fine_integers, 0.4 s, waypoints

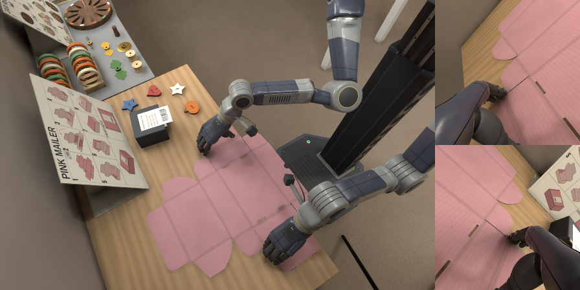R 532 -163 22, -14 -9 -99, 99 -1 -14, 96, tips 15 -12 123, 21 107 124, 4 106 126, -13 107 122, -28 104 102. L 531 212 22, -14 9 -99, -99 -2 14, 96, tips 15 12 123, 21 -106 124, 4 -106 125, -13 -107 122, -28 -104 102. Base. Camera 728 247 832, -21 -44 -87, -87 50 -5
53152,-16278,2208,-21907,-21867,2506,9600,1499,-1216,12302,2098,10669,12385,432,10612,12553,-1254,10671,12162,-2815,10437,10222,53084,21238,2201,22059,-21707,-2546,9600,1500,1220,12300,2125,-10575,12421,449,-10608,12537,-1255,-10688,12155,-2814,-10437,10222,0,0,0

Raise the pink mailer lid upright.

49215,-17663,1681,-21726,-21678,2783,9600,1492,-1200,12307,2113,10562,12425,364,10006,12678,-1256,10666,12164,-2816,10434,10224,49101,19827,1652,21795,-21589,-2865,9600,1501,1195,12310,2112,-10562,12425,544,-10069,12658,-1257,-10691,12154,-2815,-10435,10223,42,27,-2
